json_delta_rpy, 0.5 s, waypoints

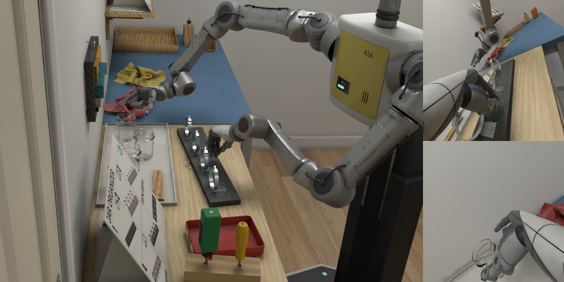R 614 -644 117, 74 56 -37, 60 -80 0, 62, tips 10 -3 134, 17 104 135, 7 47 80, -11 44 72. L 417 -304 61, 8 -24 -97, -30 92 -26, 0, tips 19 -55 132, 24 -62 136, 6 -49 132, -11 -55 131. Camera 1207 1177 968, -41 -79 -46, -90 43 6

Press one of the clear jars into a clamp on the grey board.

{"right": {"position": {"x": 33.9, "y": 23.6, "z": -16.8}, "rotation": {"roll": -0.7, "pitch": 0.0, "yaw": -0.1}, "thumb": {"thumb_x": 0.4, "thumb_y": -0.2, "thumb_z": 0.0}, "index": {"index_x": 0.0, "index_y": 0.1, "index_z": 0.0}, "middle": {"middle_x": 0.0, "middle_y": -0.2, "middle_z": 0.3}, "ring": {"ring_x": 0.0, "ring_y": 0.1, "ring_z": 0.3}}, "left": {"position": {"x": 0.3, "y": 0.1, "z": -0.1}, "thumb": {"thumb_x": 1.8, "thumb_y": -20.9, "thumb_z": -11.5}, "index": {"index_x": -2.6, "index_y": 20.0, "index_z": -8.4}, "middle": {"middle_x": 0.0, "middle_y": 1.9, "middle_z": -1.0}}}
